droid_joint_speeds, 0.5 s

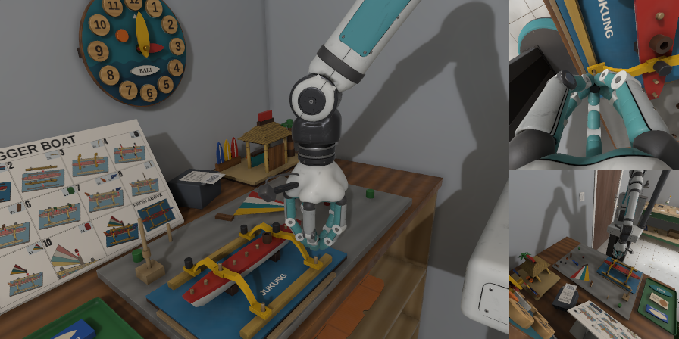R joints -22 9 134 0 37 94, 402 137 99, 0 0 -100, 31 -95 0, 10, tips 0 -12 146, 12 -4 147, 8 11 146, -8 10 147, -11 -4 146. Torso joints 660. Base. Camera 119 589 432, 64 -69 -35, -75 -66 -6

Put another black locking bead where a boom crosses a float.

[0.02, 0.12, 0.02, 0.03, -0.14, -0.04, 1.00, 0.000, 0.000, 0.000, 0.000, 0.000, 0.000, 0.000, 0.000, 0.000, 0.000, 0.000, 0.000, 0.000, 0.000, 0.000, 0.000, 0.000, 0.000, 0.000]
